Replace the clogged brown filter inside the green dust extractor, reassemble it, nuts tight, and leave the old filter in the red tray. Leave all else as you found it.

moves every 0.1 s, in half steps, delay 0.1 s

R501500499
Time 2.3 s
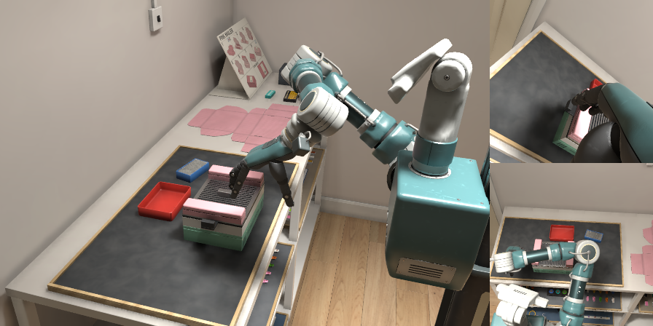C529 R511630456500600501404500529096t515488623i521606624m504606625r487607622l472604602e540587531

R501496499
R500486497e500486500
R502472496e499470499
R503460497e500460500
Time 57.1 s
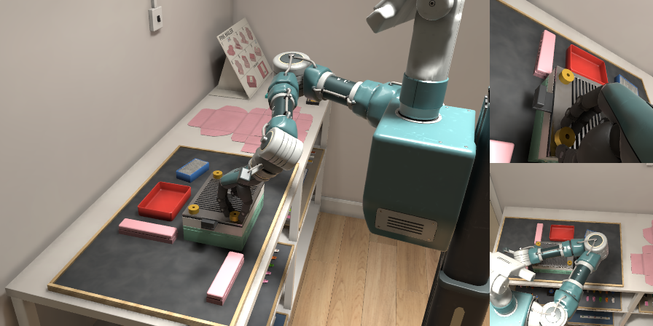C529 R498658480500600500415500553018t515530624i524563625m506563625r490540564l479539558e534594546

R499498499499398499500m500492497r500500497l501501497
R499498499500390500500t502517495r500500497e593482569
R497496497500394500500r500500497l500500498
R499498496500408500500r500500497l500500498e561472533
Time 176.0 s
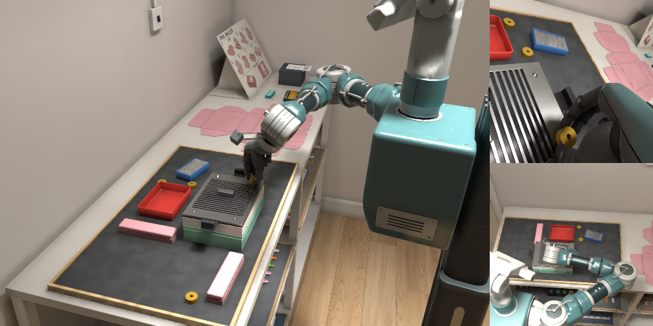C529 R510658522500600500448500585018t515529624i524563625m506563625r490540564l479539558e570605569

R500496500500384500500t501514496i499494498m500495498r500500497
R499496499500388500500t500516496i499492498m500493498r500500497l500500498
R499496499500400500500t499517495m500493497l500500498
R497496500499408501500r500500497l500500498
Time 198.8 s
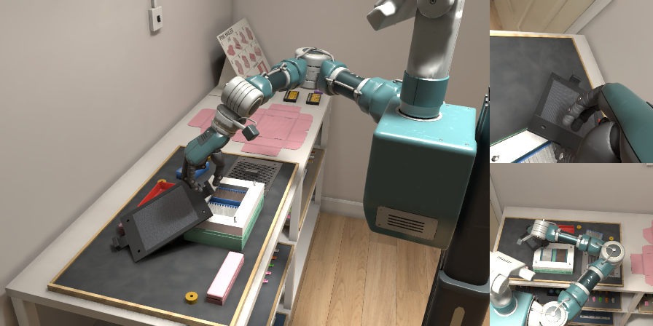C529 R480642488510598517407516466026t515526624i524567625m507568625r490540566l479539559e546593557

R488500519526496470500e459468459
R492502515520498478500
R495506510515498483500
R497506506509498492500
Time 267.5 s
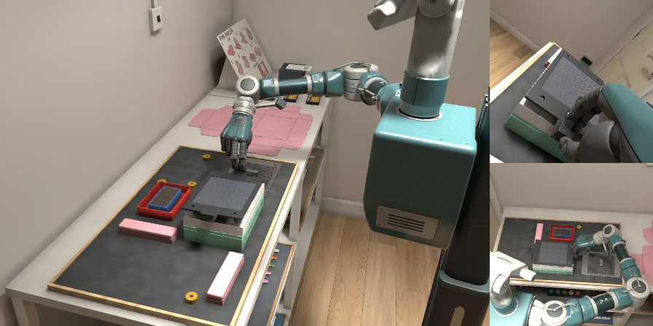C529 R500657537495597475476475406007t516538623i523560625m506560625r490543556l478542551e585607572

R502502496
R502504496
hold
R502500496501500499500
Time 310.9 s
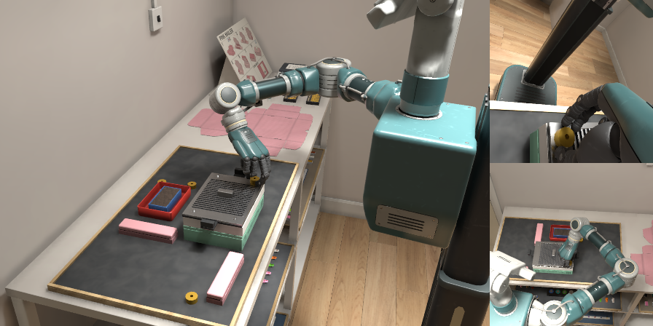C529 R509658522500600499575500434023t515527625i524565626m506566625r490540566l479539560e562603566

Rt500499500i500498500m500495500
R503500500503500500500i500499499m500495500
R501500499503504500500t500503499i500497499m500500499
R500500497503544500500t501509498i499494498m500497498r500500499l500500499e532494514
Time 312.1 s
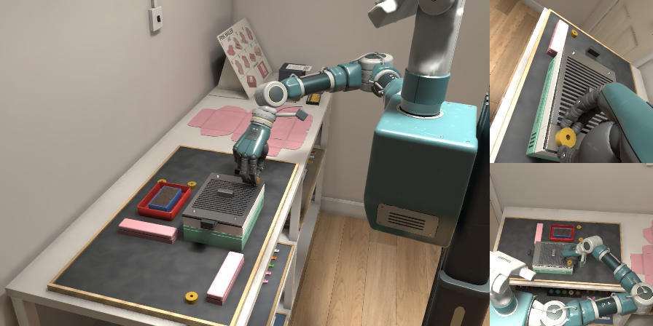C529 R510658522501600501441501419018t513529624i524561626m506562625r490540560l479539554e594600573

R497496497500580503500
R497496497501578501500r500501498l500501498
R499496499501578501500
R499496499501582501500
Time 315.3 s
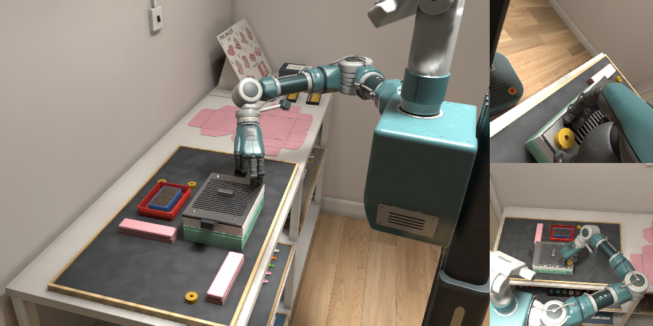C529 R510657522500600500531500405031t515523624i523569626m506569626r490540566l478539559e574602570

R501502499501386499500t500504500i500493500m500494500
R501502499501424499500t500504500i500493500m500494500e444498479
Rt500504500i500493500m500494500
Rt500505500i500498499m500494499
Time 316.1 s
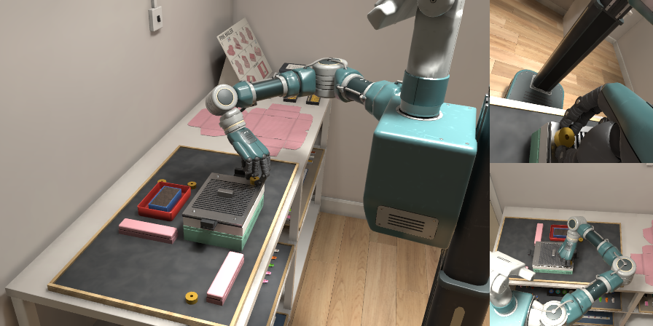C529 R510658522501600500567500426018t515529625i524562626m506562625r490540565l479539558e564603567

R501500499501614501500t502515496i498490497m499492497r500500497l501501497
R503500497501618501500t503516495i498490497m499491497r500500497l501500498
R502498496501620501500l500500498e607492520
R502498496501620501500t504517495r500500497l500500498
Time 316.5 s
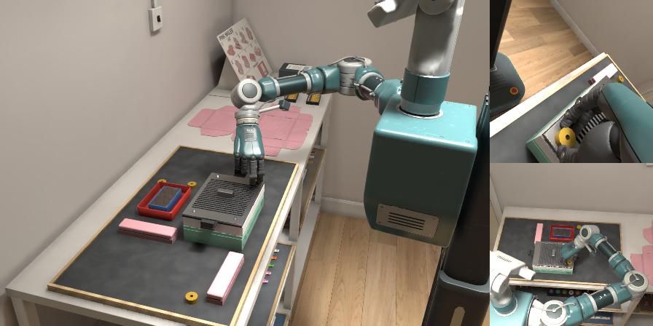C529 R510658522501600501487501401017t514529624i524561626m505561626r490540561l479540555e585602572

R502498496500606503500l500500498
R499498496500592503500r500501497l500501498
R499498496500584503500
R500496497500580503500e534490498
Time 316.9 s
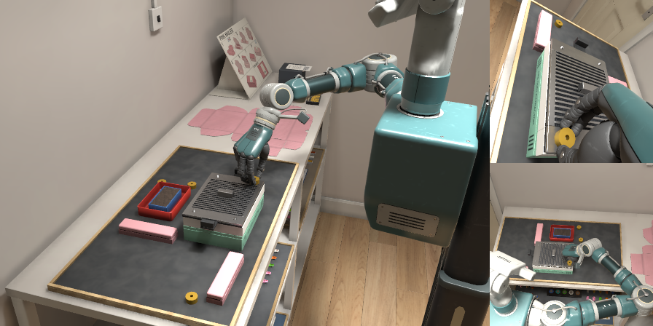C529 R509658522501600501429501429017t515528624i524561626m505561626r490541558l478540553e597601573

R499496499501578501500r500501498l500501499
R499498499501578501500
R499498499501582501500
R500496497500588500500m500493497r500501499l500500499
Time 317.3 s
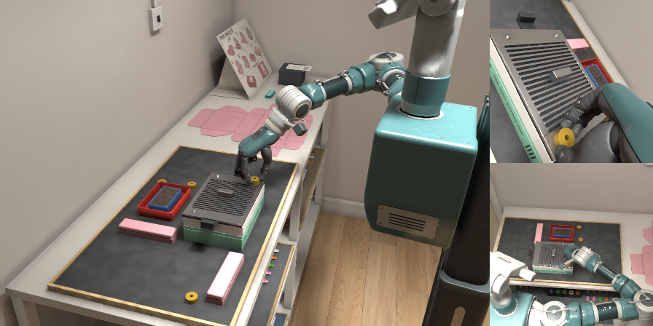C529 R510658523501600501401501488017t515528624i524561626m505560626r490542556l478542551e600600573

R500496497500592503500
R501498499500602503500
R503498497501612501500
R502500496500616500500e371522476
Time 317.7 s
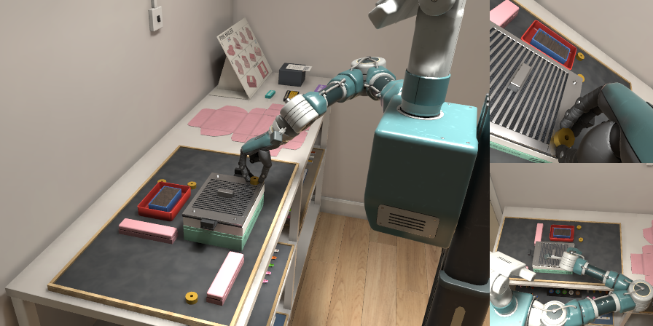C529 R510658523500600500414500550017t515528624i524561626m505560626r490542556l478542551e590603573

R500500494500610500500
R500500494501578499500e413504472
R502500496503540497500t502512497i499493498m500495498e452480484
R500498497501506499500t501503499i500498499m500498499e489466500
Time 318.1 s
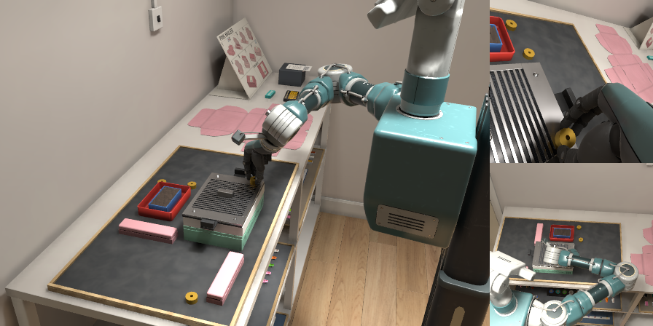C529 R510658523499600500464500593017t514529624i524561626m505561626r490542556l478542551e566607567

R500496497500474497500t501499500i500501500m500500499e521466511
R500494497500434497500t501499500i500502500m500501500
R500494497500402497500t500498500i500502500m500502500
R501494499499390499500t500498500i500503500m500502500
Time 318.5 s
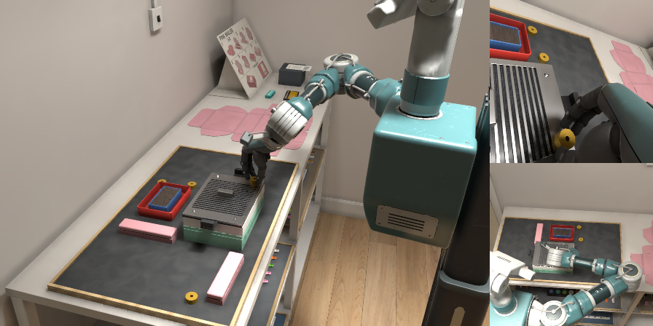C529 R509657522500600500437500577022t515526625i524563626m505563626r490542556l478542551e570600569

R501496499500390500500t500495500i500508500m500507500r500499502l500499501
R500498497500400500500t500491500i500511500m500511500r500499504l500499504
R497498497500410500500t500494500m501509500r500497505l501498506
R497500497499416499500t500498500r500499506
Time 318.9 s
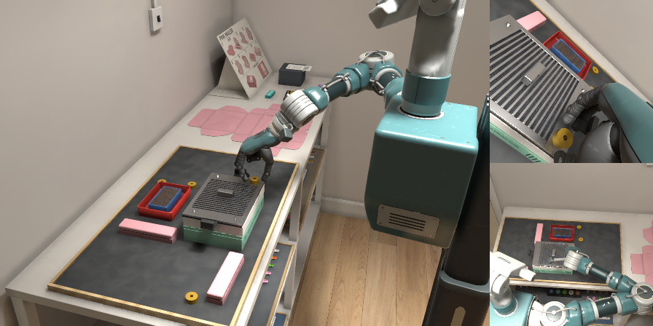C529 R509657523501600502400501503039t514519624i524573626m505573626r490541560l478540554e597599573

R500500497497420500500l501500502
R502498496497422500500r500501503l500500502
R503498494497422500500r500500502e496492501
R503500494500422500500r500500502l500499502
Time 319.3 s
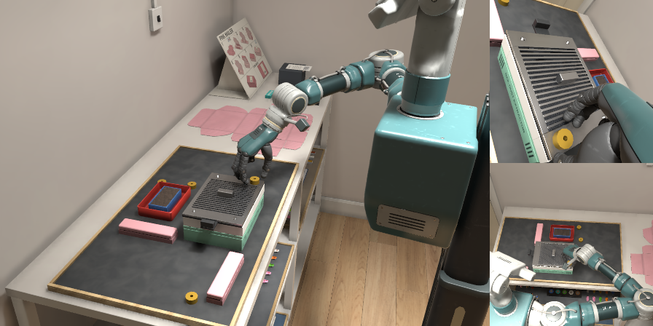C529 R509657522501600501416501446040t514519624i524575626m506574626r490540564l478539558e600597573

R502500496500420500500r500500502l500500502
R502502496499416499500l501500501e456522500
R503500497499402499500
R504500499500388500500t501503500i500496500m500497500
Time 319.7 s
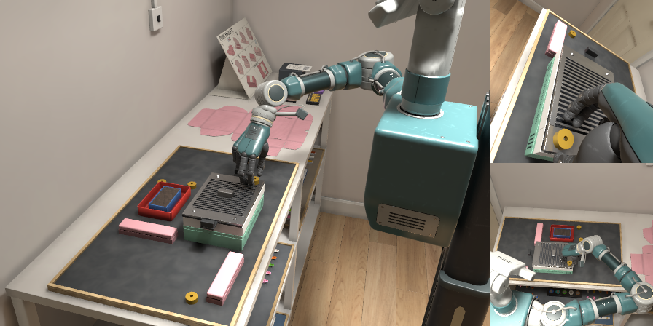C529 R510657522501600501456501410040t514519625i524575626m506574626r490540566l479539559e594599573

R501500499500382500500t501506500i500493500m500494500
R500502497499380499500i500493500
R501504499500380497500t500505500i500493500m500494500e396504472
R501504499501386499500t500504500i500493500m500494500
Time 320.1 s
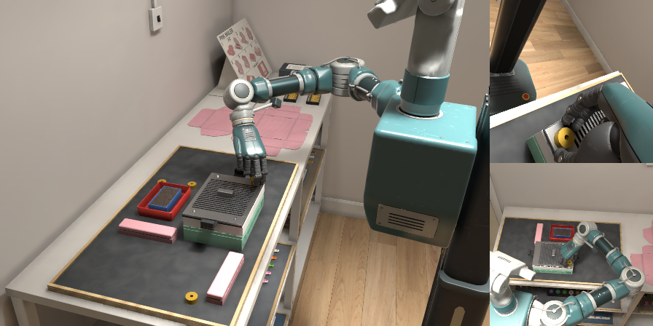C529 R510658522500600500551500414028t515525625i524567626m506568626r490540566l479539559e569603568

R501500499503424500500t500504500i500493500m500494500
R503500500503470500500t500505500i500492500m500494500
Rt500505500i499498499m500494500
Rt500503499i499495498m500498499
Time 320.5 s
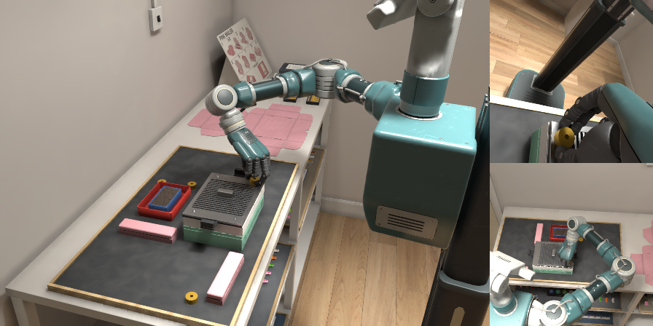C529 R510658522500600500577500436019t515527625i525562627m506562626r490540566l479539559e561603566

R500500500501506499500t501510497i498493497m500495497r500500498l500500499
R501502499501542499500t502516495i498489497m500492496r500500497l500500497
R501500499503584500500t503518495i498489497m500491496e560498523
R501498499501606501500r500500497l501500497
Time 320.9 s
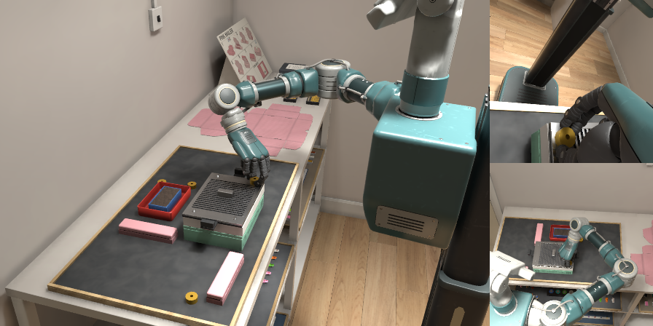C529 R510658522501600501554500416018t514529624i524561626m506562626r491540563l479539557e568603568

R501500499501610501500r500500497
R502498496501610501500l501501498e600490521
R502498496501610501500t504517495r499500497l500500498
R500498497500604503500
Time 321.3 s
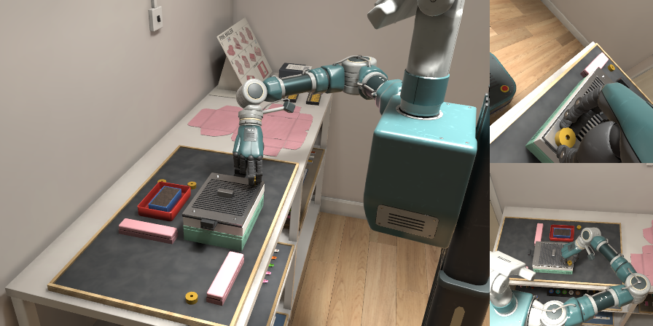C529 R510658522501600501475501403018t514529624i524561626m507562625r490540560l479540554e588602572

R500498497500598503500m499491496r500501497l500500498
R500498497501590501500
R500498497501584501500
R499498499501582501500r499501498l500501499
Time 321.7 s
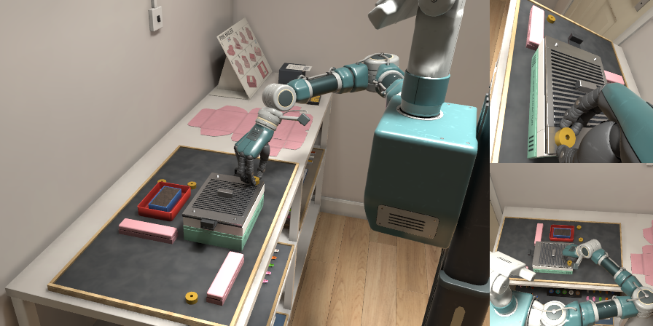C529 R510658522501600501424501435017t514529624i524561626m506562625r490541558l479540552e598601573

R499498499501580501500
R501498499500578503500
R501500499500576503500t504518495r500502499l500501499e489528497
R501500499500562503500e483536497
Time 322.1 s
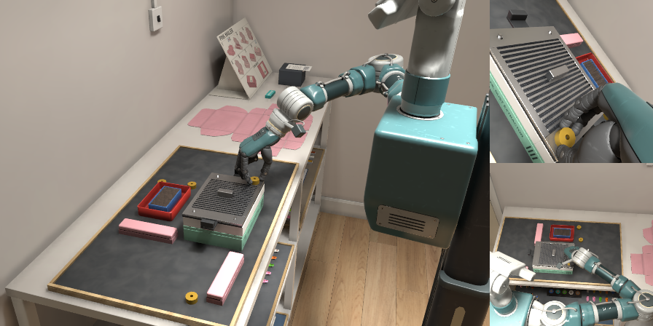C529 R510658523500600501400501494017t514529624i524561626m506561625r490542556l478541551e600603573

R501500499501542501500
R501500499500522500500
hold
hold
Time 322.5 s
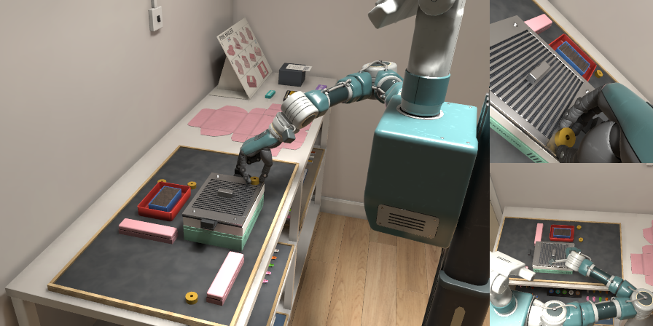C529 R510658523500600500401500514017t514529624i524561626m506562625r490543556l478542551e598606572

R501500499501546499500e460524496
R501500499500590500500
R500500500501582501500
R500500500503550500500t509518494
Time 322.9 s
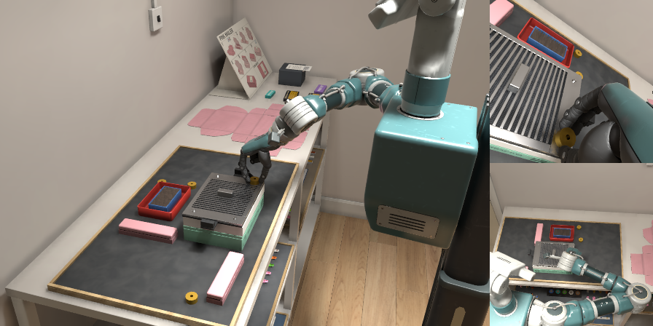C529 R510658523500600500417500556017t510529624i525560626m506561625r490543556l478542551e586612571

R501500499501524499500
Rt511518494m500493497
hold
hold
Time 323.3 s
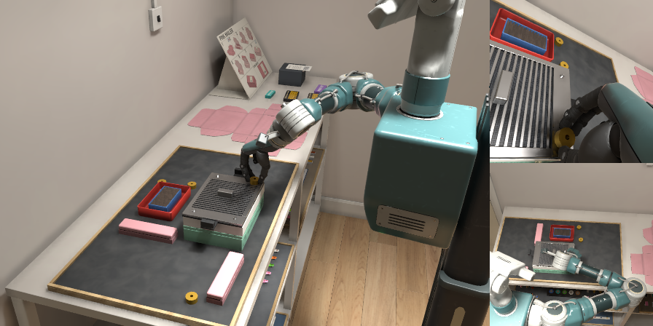C529 R510658523500600500423500564017t512528624i525561626m506561625r490543556l478542551e582613570

R500500497500550500500e447512487
R500500497500594500500e397508473
R499500496503580500500t510518495i497488496e413490478
R501500499503546500500e451468489
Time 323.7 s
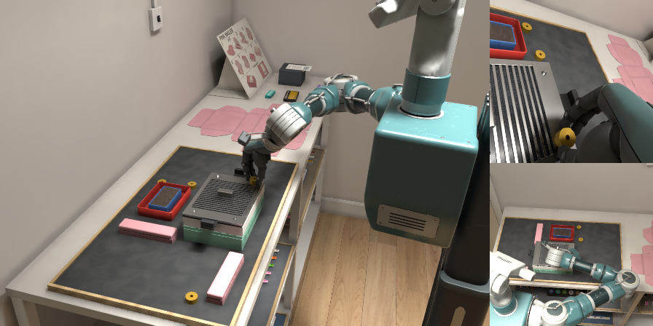C529 R510658522500600501460500592017t511529624i525560626m506562625r490543556l478542551e567613566

R503500500500522500500t513519495i497491497m499490497
hold
hold
Rt508519494m500493497
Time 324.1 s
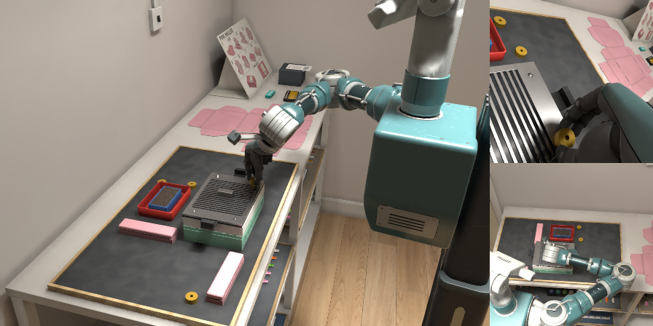C529 R510658523500600500469500595017t515528624i524560626m505560625r490543556l478542551e564610566

R500500497500498500500t506514496i498492497m500495497e503490503
R500498497500488500500t502505499i499497499m500498499e511476509
R500496497500472500500t500499500i500501500m500501500e525470512
R501494499500440500500t500499500i500501500
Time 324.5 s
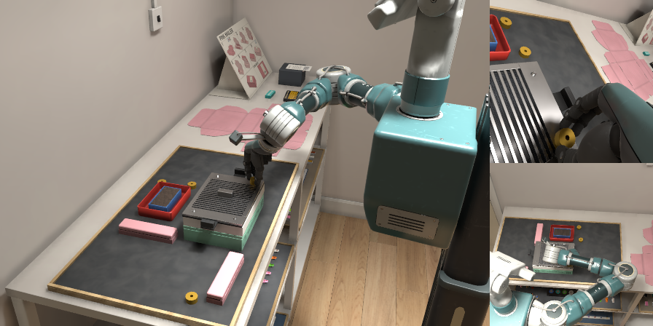C529 R510658523500600500462500592019t515527624i524561626m505561625r490543556l478542551e565608566

R501494499500410500500t500498500i500502500m500502500
R501494499500396500500t500498500i500502500m500502500
R500496497500394500500t500495499i500507499m500507500r500499501l500499501
R497496497500398500500t500491500i499513499m500512500r500499502
